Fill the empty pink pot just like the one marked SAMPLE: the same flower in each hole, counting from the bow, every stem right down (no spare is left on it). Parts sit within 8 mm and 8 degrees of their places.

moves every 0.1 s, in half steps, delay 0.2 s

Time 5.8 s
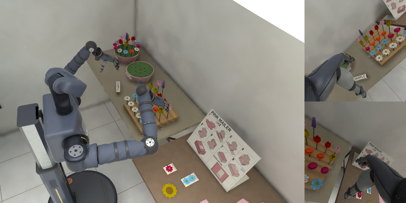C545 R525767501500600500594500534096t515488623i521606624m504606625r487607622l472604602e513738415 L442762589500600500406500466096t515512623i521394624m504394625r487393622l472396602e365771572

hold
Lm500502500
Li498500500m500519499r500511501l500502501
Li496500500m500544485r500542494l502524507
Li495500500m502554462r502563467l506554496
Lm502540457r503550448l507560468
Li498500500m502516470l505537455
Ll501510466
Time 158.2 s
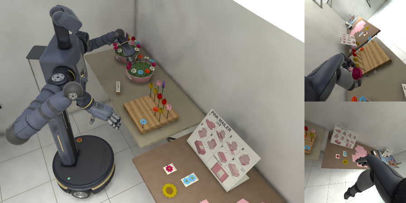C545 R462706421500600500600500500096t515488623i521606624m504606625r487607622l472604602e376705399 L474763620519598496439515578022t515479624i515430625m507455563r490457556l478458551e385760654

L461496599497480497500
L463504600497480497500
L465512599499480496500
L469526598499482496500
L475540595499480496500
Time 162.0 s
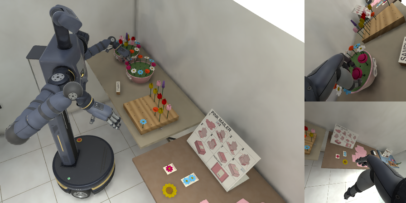C545 R462706421500600500600500500096t515488623i521606624m504606625r487607622l472604602e376705399 L466803670526597503416521550022t516480624i515430625m507455563r490457556l478458551e375774635

Lt500503500i500497500
Lt500503500i501496500
Lt499506500i500492500m500501503r500501502l500501501
Lt499504500m500501506r500503503l501502505
Lm500500506r500502506l500501503
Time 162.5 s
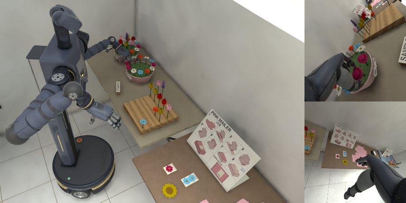C545 R462706421500600500600500500096t515488623i521606624m504606625r487607622l472604602e376705399 L466803670526597503416521550030t516485624i516424625m507455564r490458556l478458551e375774635

Lm500500506r500501504l501502503
Lm500500505r500500503l501502503
L500498500m500501504r500500502
L500496500r500500502
L496488500r500500502l500500502
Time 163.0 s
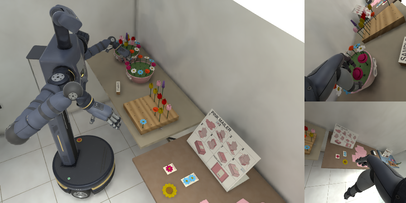C545 R462706421500600500600500500096t515488623i521606624m504606625r487607622l472604602e376705399 L466803670526597503416521550034t515487624i515420625m507456573r490460563l479462557e375774635

L491474499r500500502
L499462487
L512454465499500503500r500500501l500499501
L531456441500498504500
L548466424500498504500
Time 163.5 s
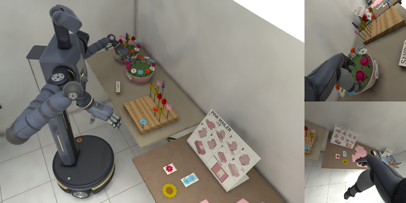C545 R462706421500600500600500500096t515488623i521606624m504606625r487607622l472604602e376705399 L467795667525597503416520550034t515487624i515420625m507457574r490460565l479462559e374772637

L557474414498498505500
L560478411498498507500e545512500
L562480412498498507500e553514499
L562482412498498505500e559512499
L560486411498498505500e563510497
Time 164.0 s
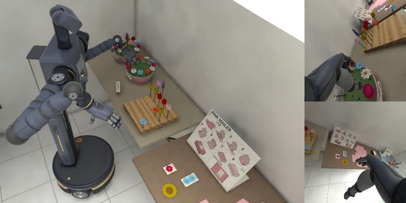C545 R462706421500600500600500500096t515488623i521606624m504606625r487607622l472604602e376705399 L482788643519598503414515548034t515487624i515420625m507457574r490460566l479461560e384775637

L560488411498498507500e570510492
L562488412498498507500e578510485
L562488412498498505500e582510479
L562490412498498505500e583508470
L562492412498498507500e584504463
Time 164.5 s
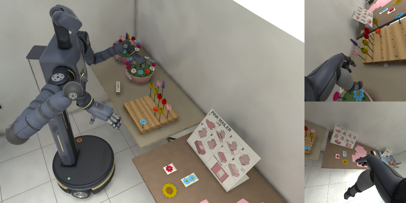C545 R462706421500600500600500500096t515488623i521606624m504606625r487607622l472604602e376705399 L499785619512599502412510546034t515487624i515420625m507457574r490460566l479461560e405778634

L562492410498498507500e584500457
L562494410500498504500e581498449
L562494412500498504500e577496445
L562496412498498505500
L562500412498498505500
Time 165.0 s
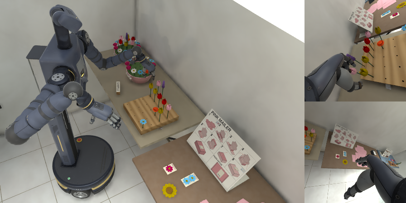C545 R462706421500600500600500500096t515488623i521606624m504606625r487607622l472604602e376705399 L517783594505600501410504544034t515487624i515420625m507457574r490460566l479461560e428777622

L562504412498498507500
L557514420498498505500e555480453
L546526435e536482476
L527536460500498500500e515492488
L511540485
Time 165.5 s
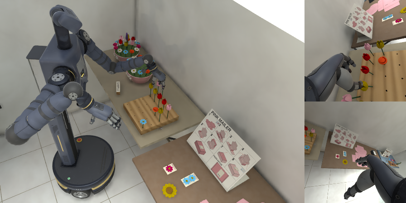C545 R462706420500600500600500500096t515488623i521606624m504606625r487607622l472604602e376705399 L533786571500600500410500543034t515487624i515420625m507457574r490460566l479461560e445772608

L500532500
hold
hold
hold
hold
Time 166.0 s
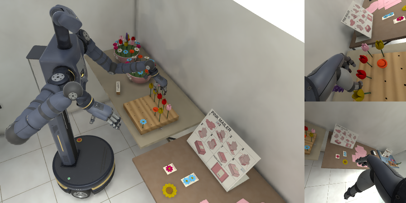C545 R462706421500600500600500500096t515488623i521606624m504606625r487607622l472604602e376705399 L534792569500600500409500542034t515487624i515420625m507457574r490460566l479461560e444773608

hold
hold
L502518499t500495500i500505500
L501534497
L499536496t500495500i500505500
L499528498t500496500i500505500
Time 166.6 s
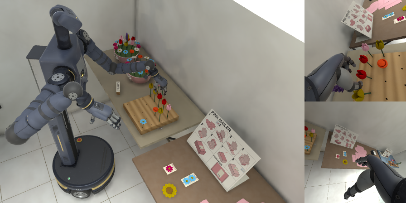C545 R462706421500600500600500500096t515488623i521606624m504606625r487607622l472604602e376705399 L534795569500600500409500542030t515485624i515423625m507457574r490460566l479461560e443774607

L500516500t500496500i500505500
Lt500496500i500505500
Lt500496500i500505500
Lt500496500i500505500
Lt500496500i500505500
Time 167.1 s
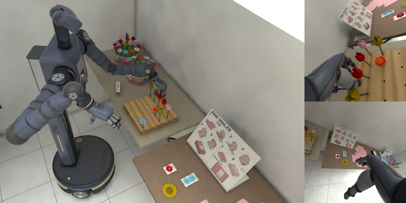C545 R462706421500600500600500500096t515488623i521606624m504606625r487607622l472604602e376705399 L534800569500600500409500542020t515478624i515430625m507457574r490460566l479461560e442774607

Lt500499499i500503499
Lt500494499i501506498m500500499r500499499l500500499
Lt500490498i501510497m500500497r500500497l501500497
L500496500t500488498i501510498
L500482500i501511498m500500497r500500497l501499497
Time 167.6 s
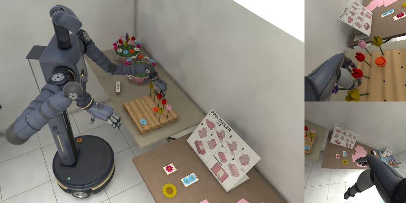C545 R462706421500600500600500500096t515488623i521606624m504606625r487607622l472604602e376705399 L534800569500600500409500542017t515477624i515433625m507457573r490460565l479461559e442774607

L500464500m500500497r500500497
L500454500t501489498i502511497m500500497l500500498
L499450503m500500497r500500497l500500498
L501446502
L500448500m500500497r500499497l500499498
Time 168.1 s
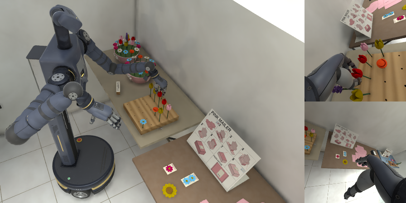C545 R462706420500600500600500500096t515488623i521606624m504606625r487607622l472604602e376705399 L534791568500600500409500542016t515476624i515434625m507457568r491460561l479460555e445772608

L500448500
L500448500
L500446500m500499498r499499499l500499498
L500446500
L500446500
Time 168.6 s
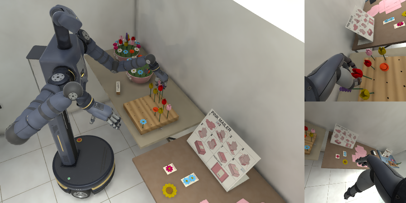C545 R462706420500600500600500500096t515488623i521606624m504606625r487607622l472604602e376705399 L534777569500600500409500542016t515476624i516434625m507457565r491459557l479459552e451768608

L499446503m500499499r500499499e524474512
L492438512e524466529
L486428525
L472428545501502497500
L460434563
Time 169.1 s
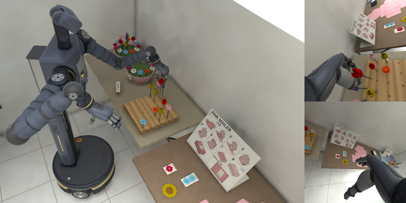C545 R462706420500600500600500500096t515488623i521606624m504606625r487607622l472604602e376705399 L533760570500600500409500542017t515476624i516434625m507455563r490458556l478458551e457760612

L450448577501500497500
L447464585503500497500e470486584
L445478590e454474614
L443484592502500499500e437468621
L443492592501500497500e428480598
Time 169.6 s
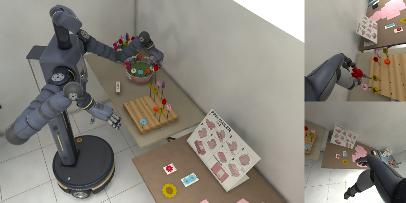C545 R462706420500600500600500500096t515488623i521606624m504606625r487607622l472604602e376705399 L521746590504600502410502543017t515476624i516434625m507455563r490458556l478458551e451755632

L441498591501500497500
L443502591
L445506590502500499500
L445512590503500497500
L445518592e412512527
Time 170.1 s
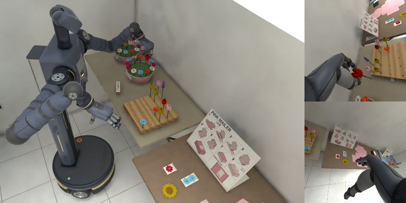C545 R462706420500600500600500500096t515488623i521606624m504606625r487607622l472604602e376705399 L505744615506600503409504542017t515476624i516434625m507455563r490458556l478458551e429753653

L445522592502500499500e419520512
L446526589504500499500e426524503
L448532588504500499500
L450538588504500499500
L455548584
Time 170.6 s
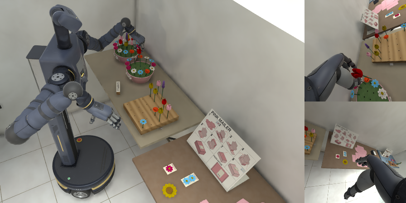C545 R462706421500600500600500500096t515488623i521606624m504606625r487607622l472604602e376705399 L489750640510599505410507543017t515476624i516434625m507455563r490458556l478458551e406759656

L458558576502500499500
L473566558
L488568537502500499500
L498558518
L502542506
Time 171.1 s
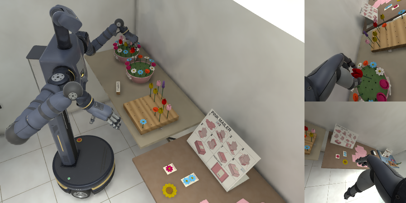C545 R462706421500600500600500500096t515488623i521606624m504606625r487607622l472604602e376705399 L479765660512599507410508543017t515476624i516434625m507455563r490458556l478458551e393766649

L503522501
hold
hold
hold
hold
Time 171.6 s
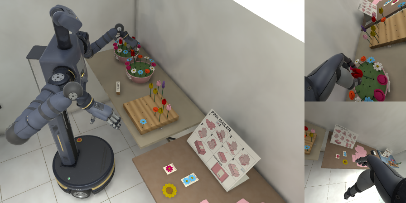C545 R462706421500600500600500500096t515488623i521606624m504606625r487607622l472604602e376705399 L479773661512599507410507543017t515476624i516434625m507455563r490458556l478458551e392768647

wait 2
L503514501
L503530501
L503532501
L503524501
L503518501
L501512502
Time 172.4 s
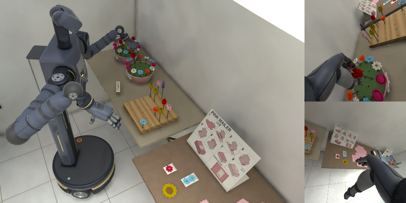C545 R462706421500600500600500500096t515488623i521606624m504606625r487607622l472604602e376705399 L480778662512599507410507543017t515476624i516434625m507455563r490458556l478458551e390770645

L500508500
L502506499
L502504499
Lt502488497r500499500
hold
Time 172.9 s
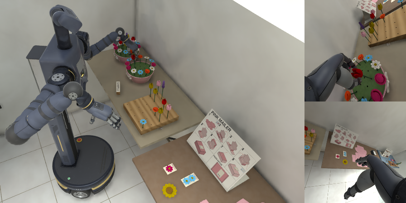C545 R462706421500600500600500500096t515488623i521606624m504606625r487607622l472604602e376705399 L480781662512599507410507543017t515476624i516434625m507455563r490458556l478458551e390771644

hold
L501514502
L503530503e501512485
L503534503498500501500
L503530503
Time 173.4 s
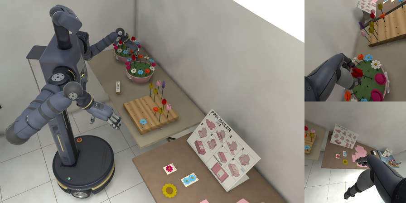C545 R462706421500600500600500500096t515488623i521606624m504606625r487607622l472604602e376705399 L480783662512599507410507543017t517476624i515434625m507455563r490457556l478458551e390772643

L503524503t499489497
L503518501
L500510500
hold
L500500500
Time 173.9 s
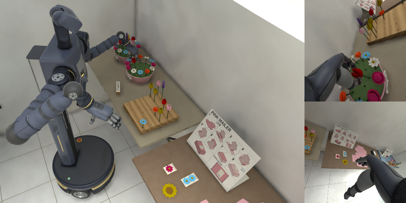C545 R462706421500600500600500500096t515488623i521606624m504606625r487607622l472604602e376705399 L481790663511599506410508543017t516476624i515434625m507455563r490457556l478458551e390773641

hold
hold
Lt500494499i500505499
Lt501500500i500501500
Lt500502500i500499500
Lt500503500i501497500
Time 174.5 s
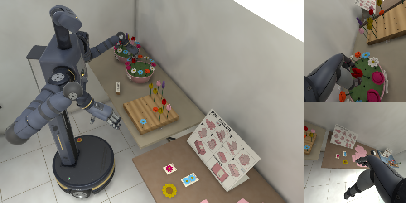C545 R462706421500600500600500500096t515488623i521606624m504606625r487607622l472604602e376705399 L481790663512599507410508543018t516476624i515433625m507455563r490457556l478458551e390773641

Lt500503500i501496500
Lt500507500i500491500m500501503r500501502l500501501
Lt499507500i499490500m500501506r500500504l501503503
Lt499506500r500501504l500502505
Lm499500506r500503504
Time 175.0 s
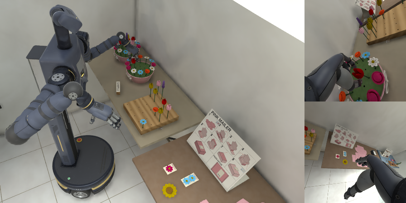C545 R462706421500600500600500500096t515488623i521606624m504606625r487607622l472604602e376705399 L481790663511599507410508543029t516484624i515424626m507456566r490458558l478460552e390773641

Lm499500506r500502504l500500502
Li500499500r500502503l500499503
Lr500500502
L500498500r500500502l501500502
L500496500
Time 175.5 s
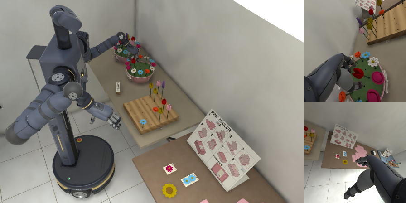C545 R462706421500600500600500500096t515488623i521606624m504606625r487607622l472604602e376705399 L481790663511599507410508543034t515487624i515420625m506456574r490460564l478460558e390773641

L497486499m500500501r500500502l500501501
L497474497
L499460492l500500501
L502444482
L515446460498498501500
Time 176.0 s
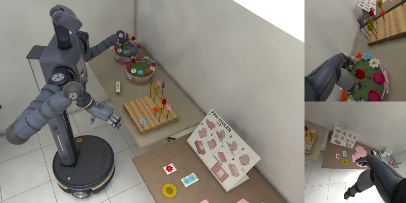C545 R462706421500600500600500500096t515488623i521606624m504606625r487607622l472604602e376705399 L481785662512599507410508543034t515487624i515420625m506456574r490460566l478461559e390772643

L534466433497494503500
L548482417498492505500
L550492412498494505500e549510488
L552498412497494503500e552512480
L552500413497492503500e555512477
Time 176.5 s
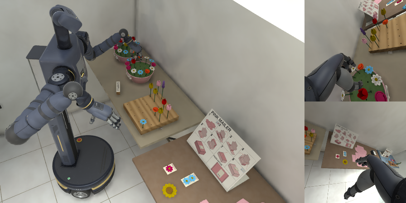C545 R462706421500600500600500500096t515488623i521606624m504606625r487607622l472604602e376705399 L490776644508600505408505538034t515487624i515420625m506456574r490460566l479461560e400772643

L551504414495492504500
L550508412495494504500
L552510412497494503500
L552512413497494503500
L551518416497494503500
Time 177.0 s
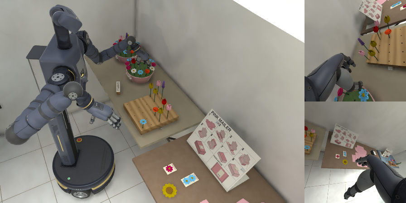C545 R462706421500600500600500500096t515488623i521606624m504606625r487607622l472604602e376705399 L505778619503600503405502532034t515487624i515420625m506456574r490460566l479461560e416774636

L549524417497492503500e551514442
L543532428496494501500
L532542445498496501500
L519544467
L506540489
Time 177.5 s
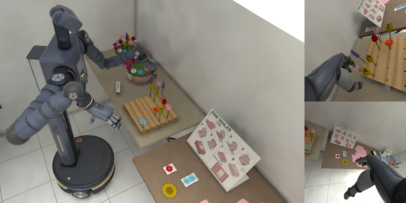C545 R462706420500600500600500500096t515488623i521606624m504606625r487607622l472604602e376705399 L517786598500600500403500526034t515487624i515420625m506456574r490460566l479461560e428777622

L500530500
L499514503
hold
hold
hold
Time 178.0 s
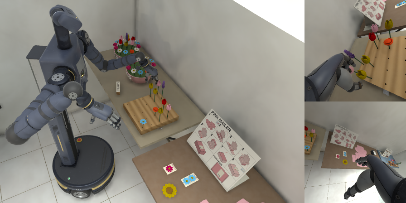C545 R462706421500600500600500500096t515488623i521606624m504606625r487607622l472604602e376705399 L518792597500600500403500526034t515487624i515420625m506456574r490460566l479461560e426779621

hold
hold
L499516498t500495500i500505500
L500534496
L501536497t500495500i500505500
L502526499t500496500i500505500
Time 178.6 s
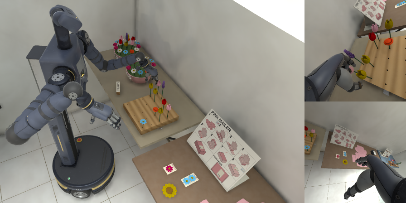C545 R462706421500600500600500500096t515488623i521606624m504606625r487607622l472604602e376705399 L518795597500600500403500526031t515485624i515422626m506456574r490460566l479461560e425780620

L499514498t500497500i500505500
L499504498t500497500i500505500
Lt500497500i500505500
Lt500496500i500506500
Lt500496500i500506500
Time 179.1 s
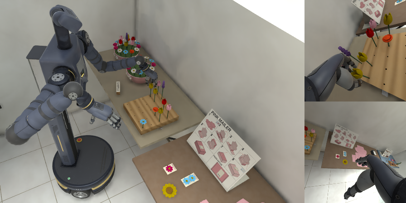C545 R462706421500600500600500500096t515488623i521606624m504606625r487607622l472604602e376705399 L518800596500600500403500526022t515479624i515429626m506456574r490460566l479461560e423780620

Lt500499500i500502499
Lt500495499i500506498m500500499r500499499l500500499
Lt501491498i501510497m500500497r500500497l500500497
L500498500t501488497i501511497l501500497
L500482500t501489498m500500497r500500497
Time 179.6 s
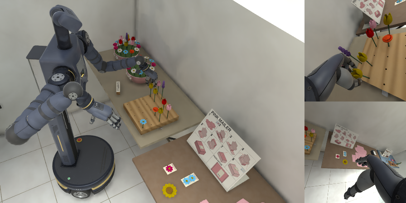C545 R462706421500600500600500500096t515488623i521606624m504606625r487607622l472604602e376705399 L518800596500600500403500526018t515477624i515433625m506456573r490460565l478461558e423780620

L500464500t500489498i501511498m500500497r500500497l501499498
L501456502m500500497r500500497l501500498
L499452503m500500497r500500497l500500498
L494446513500498500500i502511497m500500497r500500497l500500498
L489440526501496502500
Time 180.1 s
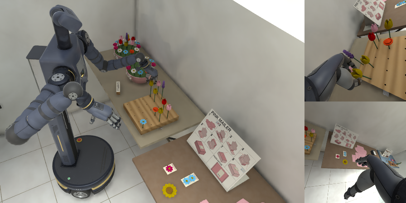C545 R462706421500600500600500500096t515488623i521606624m504606625r487607622l472604602e376705399 L518790596500600500403500526018t515477624i515433626m506456568r491460560l479460555e427778621

L483432541503494501500m500500497r499499498l500499498
L476430554504492500500t501492498i501507498m500500497
L471430563504490500500t501493499i501506499m500499498
L471432569506490500500t501492499i501507499r500498499l500499499e504478533
L470436572506490500500t501491499i501509498m500500499
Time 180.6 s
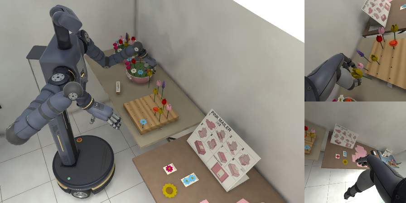C545 R462706421500600500600500500096t515488623i521606624m504606625r487607622l472604602e376705399 L513772609500600503402500519018t515477624i516433625m506456564r490459558l479459552e430773629

L469440574504490500500t501490498i501511497m500500499
L466448579504490500500t501491498i501509497r500499499e480460572
L466456584506490500500t500492498i500508498e458442597
L464468589506490500500t500495499i500504499m500500501e440440594
L464484589504490500500m500500502r500500501l500501501e437460565
